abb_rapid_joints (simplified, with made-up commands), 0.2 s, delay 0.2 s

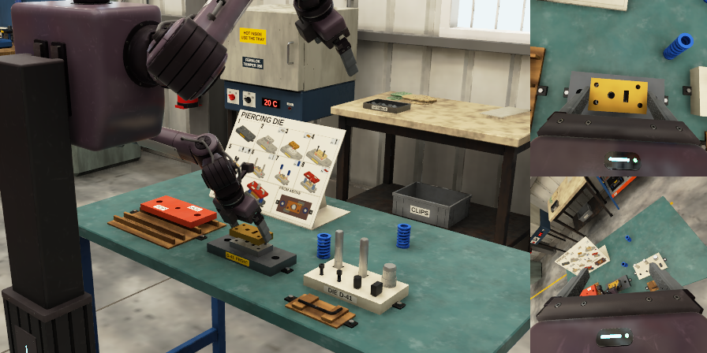R joints 83 133 -35 136 -70 36 -34, 323 -406 556, 69 12 -72, -29 -86 -42, 110. L joints 38 4 -85 85 -41 -78 -56, 401 -115 74, 52 -1 -86, -2 -100 0, 100. Torso joints 905. Base. Camera -762 -1142 724, 73 61 -31, 64 -76 0
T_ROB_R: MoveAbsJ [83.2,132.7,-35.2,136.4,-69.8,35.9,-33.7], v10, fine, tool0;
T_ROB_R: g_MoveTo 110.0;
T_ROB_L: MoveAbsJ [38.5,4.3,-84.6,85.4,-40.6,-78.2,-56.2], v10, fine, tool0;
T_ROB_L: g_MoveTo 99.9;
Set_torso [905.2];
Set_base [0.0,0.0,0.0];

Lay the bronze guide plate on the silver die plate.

T_ROB_R: MoveAbsJ [83.3,132.8,-35.2,136.5,-69.8,36.0,-33.7], v10, fine, tool0;
T_ROB_L: MoveAbsJ [39.2,4.4,-86.0,84.7,-39.8,-77.0,-56.1], v30, fine, tool0;
T_ROB_L: g_MoveTo 89.8;
